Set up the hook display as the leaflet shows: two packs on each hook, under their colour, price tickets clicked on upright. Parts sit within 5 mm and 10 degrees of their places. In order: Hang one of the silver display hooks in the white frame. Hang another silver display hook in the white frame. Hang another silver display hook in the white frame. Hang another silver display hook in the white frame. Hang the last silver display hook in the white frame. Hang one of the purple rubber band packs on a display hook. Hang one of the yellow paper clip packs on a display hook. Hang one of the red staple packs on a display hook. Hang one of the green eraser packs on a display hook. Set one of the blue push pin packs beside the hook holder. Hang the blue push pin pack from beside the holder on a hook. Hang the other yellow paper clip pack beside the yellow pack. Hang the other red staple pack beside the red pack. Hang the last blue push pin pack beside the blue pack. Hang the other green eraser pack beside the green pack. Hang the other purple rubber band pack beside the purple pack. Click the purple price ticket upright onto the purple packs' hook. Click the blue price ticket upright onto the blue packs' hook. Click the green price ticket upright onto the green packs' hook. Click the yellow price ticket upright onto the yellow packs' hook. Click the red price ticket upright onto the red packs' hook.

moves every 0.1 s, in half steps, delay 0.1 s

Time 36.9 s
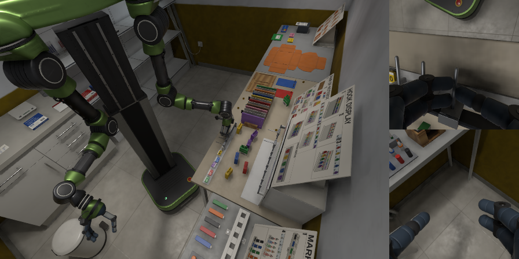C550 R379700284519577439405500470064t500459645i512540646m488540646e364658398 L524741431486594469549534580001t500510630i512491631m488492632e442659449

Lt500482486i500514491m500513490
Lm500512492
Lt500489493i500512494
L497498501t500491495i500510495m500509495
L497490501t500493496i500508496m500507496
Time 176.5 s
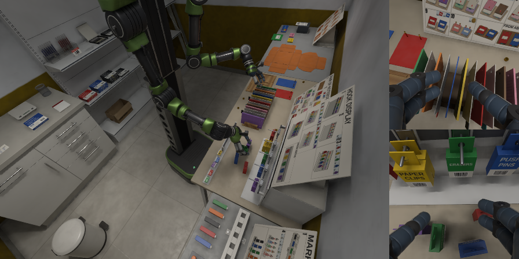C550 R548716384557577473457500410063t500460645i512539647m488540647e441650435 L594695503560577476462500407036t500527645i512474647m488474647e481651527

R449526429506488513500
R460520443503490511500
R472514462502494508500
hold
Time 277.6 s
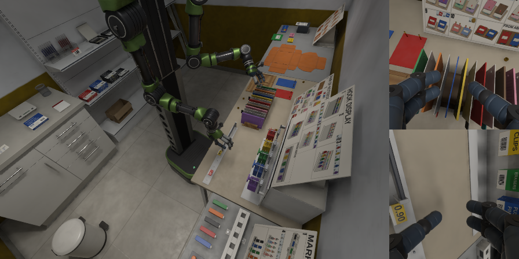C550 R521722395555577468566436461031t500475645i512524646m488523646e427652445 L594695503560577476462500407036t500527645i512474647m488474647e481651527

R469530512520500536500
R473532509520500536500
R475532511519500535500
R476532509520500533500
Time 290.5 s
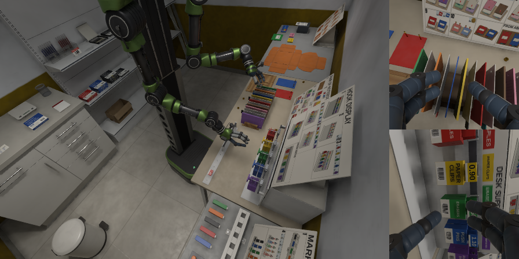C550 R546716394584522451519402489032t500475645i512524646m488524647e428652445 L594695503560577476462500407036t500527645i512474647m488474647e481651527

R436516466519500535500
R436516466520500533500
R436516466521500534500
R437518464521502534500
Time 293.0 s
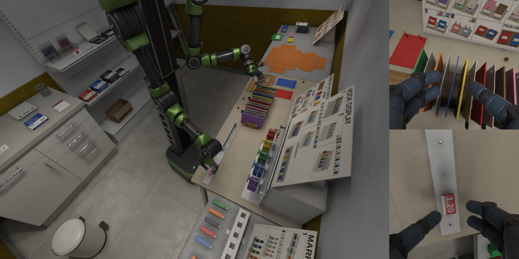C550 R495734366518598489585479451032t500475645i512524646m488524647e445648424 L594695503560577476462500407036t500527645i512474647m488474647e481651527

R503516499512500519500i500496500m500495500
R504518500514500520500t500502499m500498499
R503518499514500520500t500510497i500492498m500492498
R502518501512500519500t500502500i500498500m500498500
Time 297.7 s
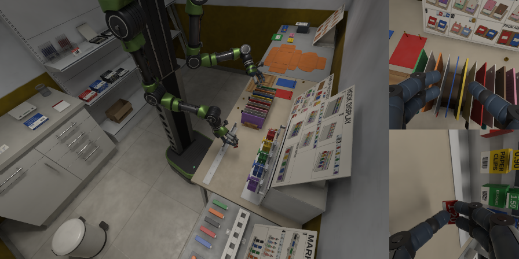C550 R535720400569560459551420470005t500486645i512508647m488508647e427652446 L594695503560577476462500407036t500527645i512474647m488474647e481651527

R561476561477500458500
R561476561477500458500
R563476562478498459500
R566476561477498460500
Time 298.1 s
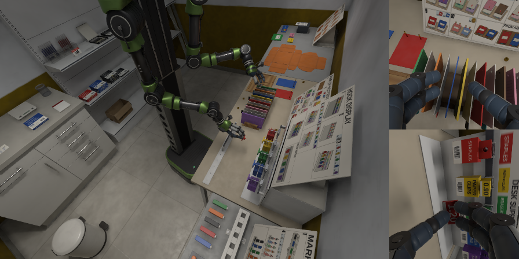C550 R546716410580535452530406482005t500486645i512508647m488508647e425652446 L594695503560577476462500407036t500527645i512474647m488474647e481651527

R566476561477498460500
R565476558477498460500
R569478544481498465500
R573482526486498473500
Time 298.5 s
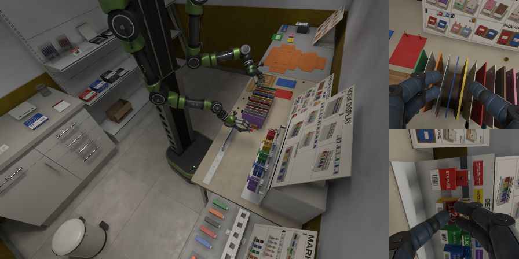C550 R558711419586509449508400495005t500486645i512508647m488508647e432652446 L594695503560577476462500407036t500527645i512474647m488474647e481651527

R568488504492500483500
R551494489
R529498487
R511498490
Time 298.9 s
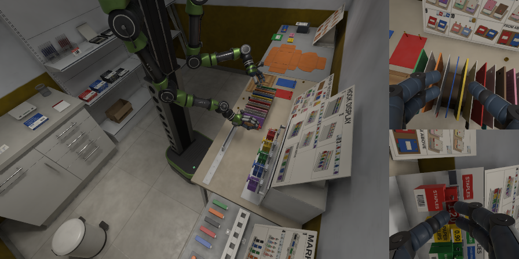C550 R569710420586498449499400501005t500486645i512508647m488508647e445650447 L594695503560577476462500407036t500527645i512474647m488474647e481651527

hold
hold
R497498501
hold
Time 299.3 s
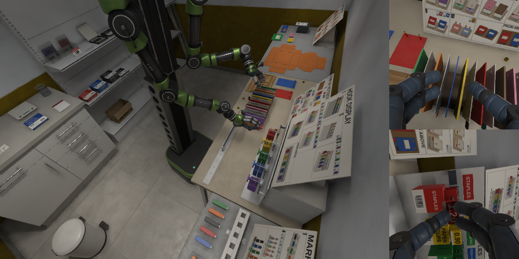C550 R570709420586499449499400501005t500486645i512508647m488508647e446650447 L594695503560577476462500407036t500527645i512474647m488474647e481651527

R507498497
R520500491498498499500
R528498484
R529500483
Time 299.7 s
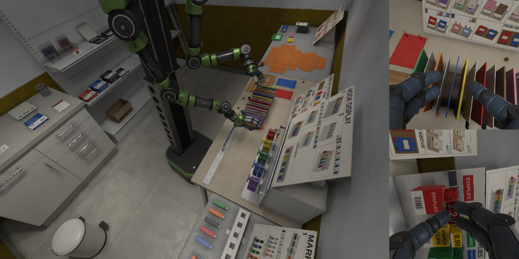C550 R572710419586498450498400501005t500486645i512508647m488508647e448650447 L594695503560577476462500407036t500527645i512474647m488474647e481651527

R525498485
R521498489
R515498490
R512498491
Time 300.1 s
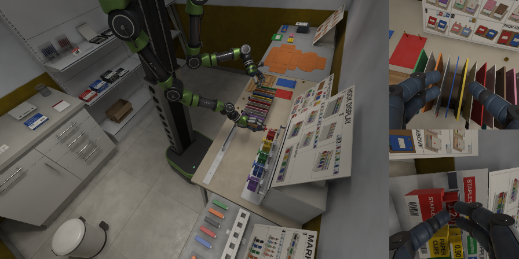C550 R577710416587498450498400501005t500486645i512508647m488508647e454648446 L594695503560577476462500407036t500527645i512474647m488474647e481651527

R510498492
R509498494
R511498493
hold
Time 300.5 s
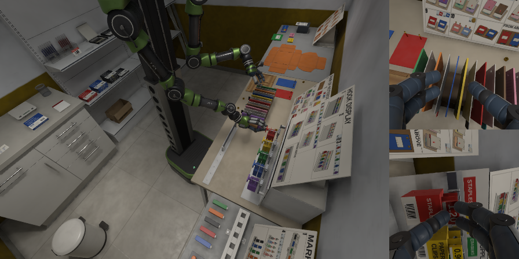C550 R578709415587498450498400501005t500486645i512509647m488508647e456647446 L594695503560577476462500407036t500527645i512474647m488474647e481651527

hold
hold
hold
R505500496
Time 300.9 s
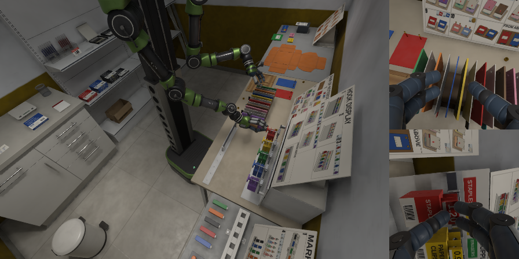C550 R579709415587498450498400501005t500486645i512509647m488508647e457647445 L594695503560577476462500407036t500527645i512474647m488474647e481651527

R511498493
R515498490
R522498487
R524498487
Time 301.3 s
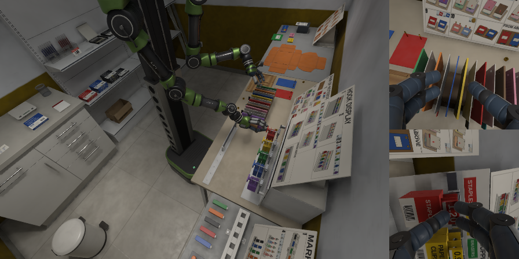C550 R579709415587498450498400501005t500486645i512509647m488508647e458646445 L593695504560576476462500407036t500527645i512474647m488474647e481651527

R525498485
R524496487501500498500
R522496487
R515496490
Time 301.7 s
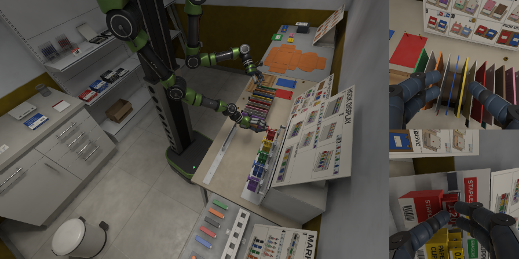C550 R579709415587497450498400501005t500486645i512509646m488509646e460646445 L593694504560576476462500407036t500527645i512474647m488474647e481651527

R508496495
R501498498500500500500
R496498502
R493498503
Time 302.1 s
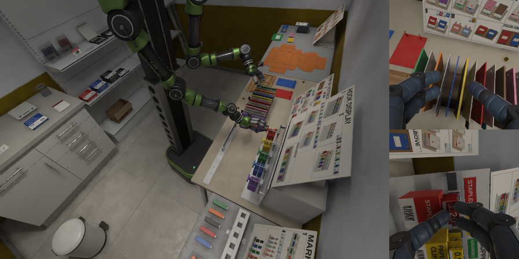C550 R579709415587497450498400501005t500486645i512509646m488509646e459646445 L594695503560577476462500407036t500527645i512474647m488474647e481651527

R492498505
hold
hold
hold
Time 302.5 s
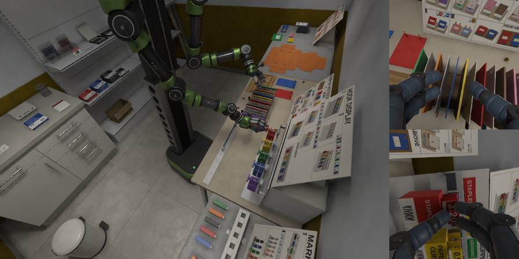C550 R579709415586497450497400502005t500486645i512509646m488509646e457647445 L594695503560577476462500407036t500527645i512474647m488474647e481651527

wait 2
Rt500524487i500481490m500480490
Rt500511495i500494496m500494496
Rt500495499i500509499m500509499
Rt500489501i500515500m500515500
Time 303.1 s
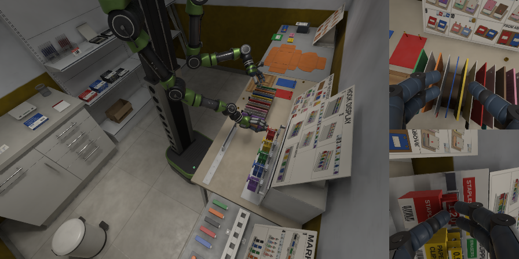C550 R579709415586497450497400502006t500486645i512509646m488509646e457647445 L594695503560577476462500407036t500527645i512474647m488474647e481651527

Rt500486502i500516501m500516501
Rt500491502i500510501m500510501
hold
R498500499
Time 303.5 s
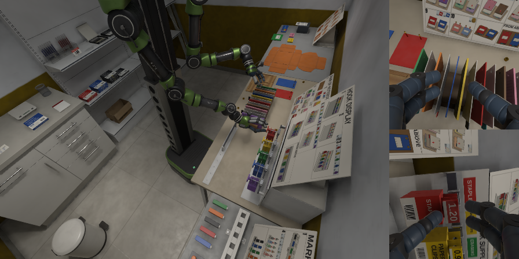C550 R578709415587497450498400501031t500475646i512524647m488523647e457647446 L594695503560577476462500407036t500527645i512474647m488474647e481651527

R488500504
R473500514
R447498529
R426494541
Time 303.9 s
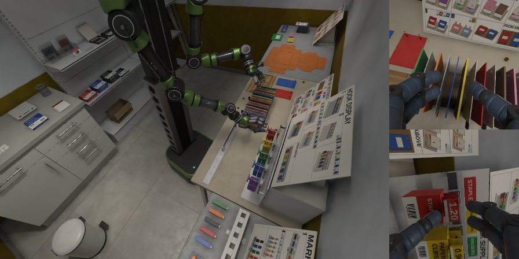C550 R577710416587498450498400501033t500475646i512524647m488524647e455648446 L594695503559577476462500407036t500527645i512474647m488474647e481651527

R406492551
R399486555
R399484555
R402482553
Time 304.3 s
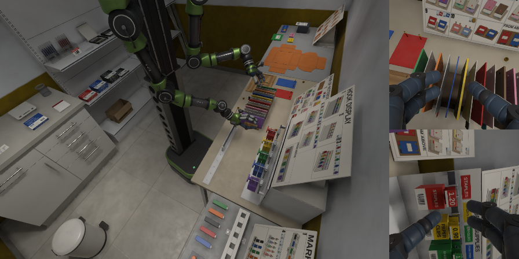C550 R564709424587498450498400501033t500475646i512524647m488524647e439651447 L594695503560577476462500407036t500527645i512474647m488474647e481651527

R414484546
R431488537
R454492526
R475496515
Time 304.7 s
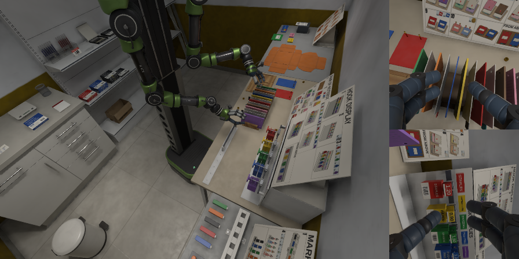C550 R549706432587498450498400501033t500475646i512524647m488524647e424652446 L594695503560577476462500407036t500527645i512474647m488474647e481651527

hold
hold
hold
hold
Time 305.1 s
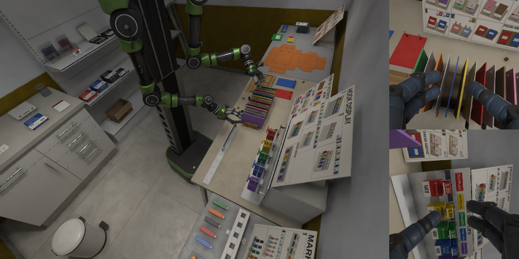C550 R546706434587497450498400501033t500475646i512524647m488524647e421652446 L594695503560577476462500407036t500527645i512474647m488474647e481651527

hold
hold
hold
hold
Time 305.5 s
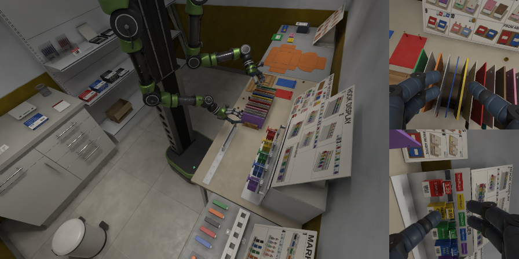C550 R546706434587497450498400501033t500475646i512524647m488524647e421652446 L594695503560577476462500407036t500527645i512474647m488474647e481651527

hold
hold
hold
hold
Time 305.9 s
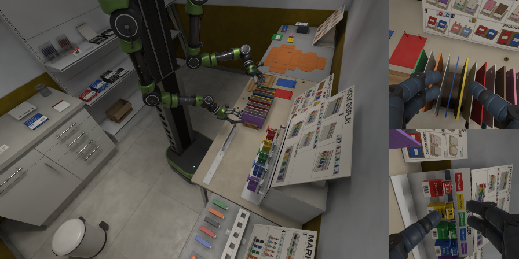C550 R546706434587497450498400501033t500475646i512524647m488524647e421652446 L594695503560577476462500407036t500527645i512474647m488474647e481651527

done
